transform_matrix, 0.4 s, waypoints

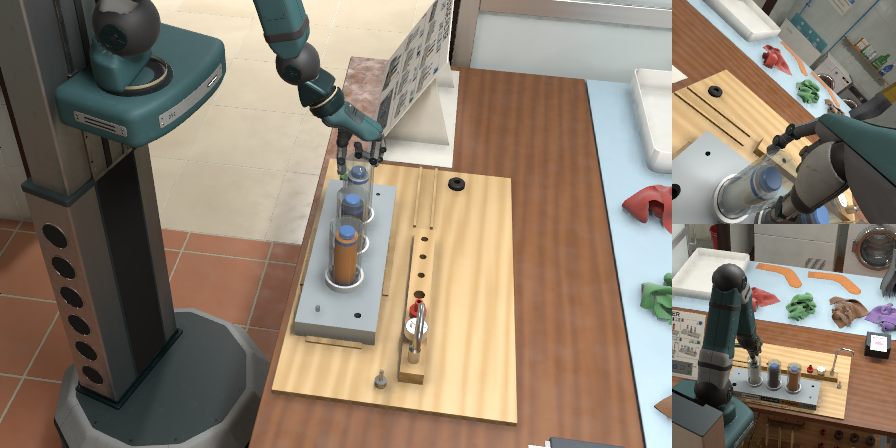R 466 107 180, 0 0 -100, 98 22 0, 26, tips -2 18 125, 36 72 126, 6 44 68. Base. Camera 923 -1009 1096, -31 68 -66, 90 43 3
matrix: -0.222 0.975 0.000 0.466 0.975 0.222 0.000 0.107 0.000 0.000 -1.000 0.180; gripper: 0.026; thumb: -0.002 0.018 0.125; index: 0.036 0.072 0.126; middle: 0.006 0.044 0.068
base: 0.000 0.000 0.000

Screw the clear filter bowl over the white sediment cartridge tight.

matrix: -0.222 0.975 -0.002 0.466 0.975 0.222 -0.002 0.107 -0.002 -0.002 -1.000 0.181; gripper: 0.017; thumb: 0.018 0.031 0.122; index: 0.020 0.059 0.122
